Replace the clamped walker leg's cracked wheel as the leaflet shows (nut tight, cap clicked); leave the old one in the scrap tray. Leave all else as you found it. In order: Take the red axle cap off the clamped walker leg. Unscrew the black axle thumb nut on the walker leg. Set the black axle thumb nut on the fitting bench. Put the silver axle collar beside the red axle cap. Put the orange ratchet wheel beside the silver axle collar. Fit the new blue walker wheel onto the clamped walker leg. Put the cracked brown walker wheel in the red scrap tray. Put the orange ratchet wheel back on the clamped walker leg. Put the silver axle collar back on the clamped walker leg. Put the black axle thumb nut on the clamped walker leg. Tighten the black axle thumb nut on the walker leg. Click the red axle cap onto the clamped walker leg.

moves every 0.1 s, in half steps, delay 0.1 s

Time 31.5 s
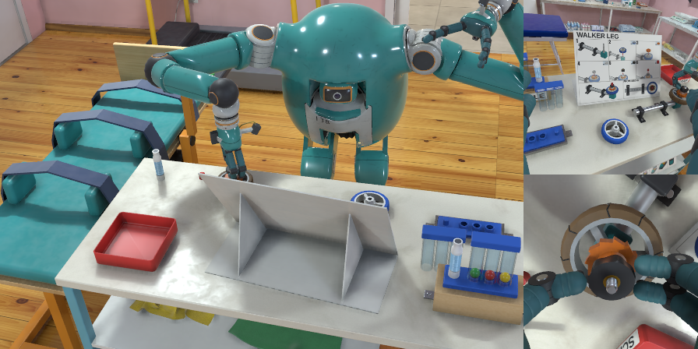C536 R460754604500600500522500402036t500473629i512526630m488525631e413707661 L600687623433519428426490566126t500575645i512426647m488426647e672742664

R500500500498618500500
R500500500498618502500e500488502
R500500500500618500500
R500500500498618500500
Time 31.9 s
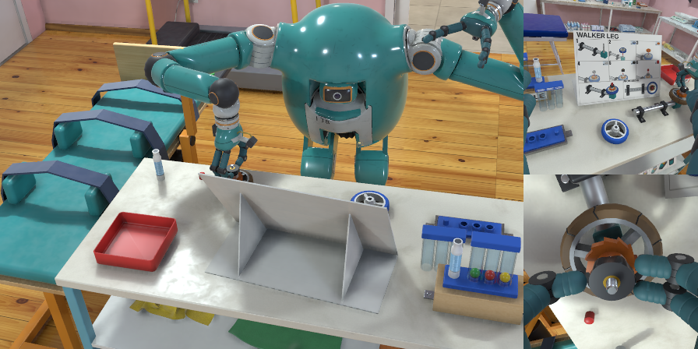C536 R460754604500600500438500421036t500473630i512526631m488525631e414706661 L600687623433519428426490566126t500575645i512426647m488426647e672742664

R500500500500616500500
R500500500500616500500
R500500500500618502500e502488500
R500500500498618502500
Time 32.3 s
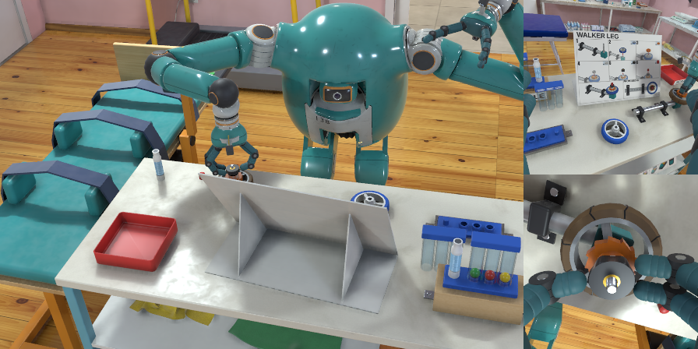C536 R460754604500600500400500499036t500473630i512526631m488525631e414705661 L600687623433519428426490566126t500575645i512426647m488426647e672742664

R500498498498618500500
R500500498498618500500
R500500500500618500500
R500500500500618500500
